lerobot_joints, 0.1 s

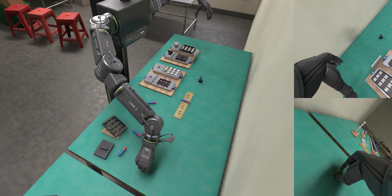R joints 85 41 -121 44 72 -58 93, 620 -517 17, 0 0 -100, 28 -96 0, 5, tips 13 26 104, 13 52 105, 6 37 62, -8 34 55, -18 33 50. L joints -62 64 91 126 89 -81 10, 328 464 264, 0 0 -100, -100 0 0, 81, tips 13 10 103, 18 -89 104, 3 -90 105, -11 -90 102, -24 -88 86. Torso joints 694. Base. Camera 811 -768 763, -43 55 -72, 79 62 0
{"right_j1.pos": 84.6, "right_j2.pos": 41.2, "right_j3.pos": -121.4, "right_j4.pos": 44.1, "right_j5.pos": 71.6, "right_j6.pos": -58.2, "right_j7.pos": 93.4, "right_grip.pos": 7, "right_thumb_x.pos": 12.9, "right_thumb_y.pos": 26.2, "right_thumb_z.pos": 104.4, "right_index_x.pos": 13.2, "right_index_y.pos": 51.8, "right_index_z.pos": 105.3, "right_middle_x.pos": 5.5, "right_middle_y.pos": 36.7, "right_middle_z.pos": 62.2, "right_ring_x.pos": -8.0, "right_ring_y.pos": 34.0, "right_ring_z.pos": 55.4, "right_little_x.pos": -18.1, "right_little_y.pos": 33.0, "right_little_z.pos": 50.3, "left_j1.pos": -62.3, "left_j2.pos": 63.6, "left_j3.pos": 90.8, "left_j4.pos": 126.3, "left_j5.pos": 88.9, "left_j6.pos": -81.5, "left_j7.pos": 10.0, "left_grip.pos": 100, "left_thumb_x.pos": 12.7, "left_thumb_y.pos": 10.4, "left_thumb_z.pos": 103.3, "left_index_x.pos": 17.7, "left_index_y.pos": -89.1, "left_index_z.pos": 104.2, "left_middle_x.pos": 3.4, "left_middle_y.pos": -89.5, "left_middle_z.pos": 105.2, "left_ring_x.pos": -10.5, "left_ring_y.pos": -90.1, "left_ring_z.pos": 102.1, "left_little_x.pos": -23.7, "left_little_y.pos": -87.9, "left_little_z.pos": 85.7, "t1.pos": 694.1, "forward.pos": 0.0, "left.pos": 0.0, "turn_left.pos": 0.0}

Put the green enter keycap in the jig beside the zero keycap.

{"right_j1.pos": 84.7, "right_j2.pos": 41.5, "right_j3.pos": -121.4, "right_j4.pos": 44.4, "right_j5.pos": 71.5, "right_j6.pos": -58.0, "right_j7.pos": 92.9, "right_grip.pos": 0, "right_thumb_x.pos": 12.9, "right_thumb_y.pos": 30.2, "right_thumb_z.pos": 104.4, "right_index_x.pos": 13.2, "right_index_y.pos": 47.8, "right_index_z.pos": 105.3, "right_middle_x.pos": 5.1, "right_middle_y.pos": 36.7, "right_middle_z.pos": 62.0, "right_ring_x.pos": -8.0, "right_ring_y.pos": 34.0, "right_ring_z.pos": 54.9, "right_little_x.pos": -17.2, "right_little_y.pos": 33.1, "right_little_z.pos": 50.5, "left_j1.pos": -62.3, "left_j2.pos": 63.6, "left_j3.pos": 90.8, "left_j4.pos": 126.3, "left_j5.pos": 88.9, "left_j6.pos": -81.5, "left_j7.pos": 10.0, "left_grip.pos": 100, "left_thumb_x.pos": 12.7, "left_thumb_y.pos": 10.4, "left_thumb_z.pos": 103.3, "left_index_x.pos": 17.7, "left_index_y.pos": -89.1, "left_index_z.pos": 104.2, "left_middle_x.pos": 3.4, "left_middle_y.pos": -89.5, "left_middle_z.pos": 105.2, "left_ring_x.pos": -10.5, "left_ring_y.pos": -90.1, "left_ring_z.pos": 102.1, "left_little_x.pos": -23.7, "left_little_y.pos": -87.9, "left_little_z.pos": 85.7, "t1.pos": 694.1, "forward.pos": 0.0, "left.pos": -0.2, "turn_left.pos": 0.0}
